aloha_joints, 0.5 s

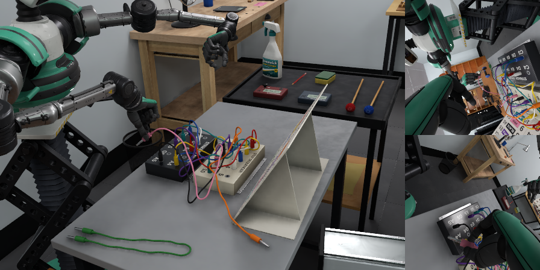R joints 66 78 -72 135 91 -51 -40, 344 -141 988, 22 -2 -98, 3 100 -1, 2, tips 15 35 125, 16 58 125, 7 45 63, -10 42 56, -22 42 50. L joints 95 30 -120 30 0 110 -5, 562 202 1075, 26 -86 -43, 95 30 -1, 8, tips 15 -30 124, 15 -63 125, 6 -43 74, -10 -40 66, -22 -39 59. Torso joints 313. Base. Camera 580 -1249 1550, -6 89 -46, 100 3 -7
[1.667, 0.530, -2.102, 0.523, 0.004, 1.916, -0.094, 0.09, 0.015, -0.030, 0.124, 0.015, -0.063, 0.125, 0.006, -0.043, 0.074, -0.010, -0.040, 0.066, -0.022, -0.039, 0.059, 1.148, 1.358, -1.258, 2.363, 1.593, -0.890, -0.694, 0.02, 0.015, 0.035, 0.125, 0.016, 0.058, 0.125, 0.007, 0.045, 0.063, -0.010, 0.042, 0.056, -0.022, 0.042, 0.050, 0.313, 0.000, 0.000, 0.000]

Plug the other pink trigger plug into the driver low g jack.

[1.659, 0.525, -2.102, 0.513, 0.005, 1.920, -0.097, 0.09, 0.015, -0.029, 0.125, 0.015, -0.063, 0.126, 0.006, -0.043, 0.074, -0.010, -0.040, 0.065, -0.021, -0.040, 0.059, 1.137, 1.097, -1.347, 2.423, 0.771, -0.901, -0.134, 0.00, 0.016, 0.049, 0.120, 0.018, 0.045, 0.120, 0.007, 0.045, 0.063, -0.010, 0.043, 0.056, -0.022, 0.042, 0.050, 0.315, 0.000, 0.000, 0.000]
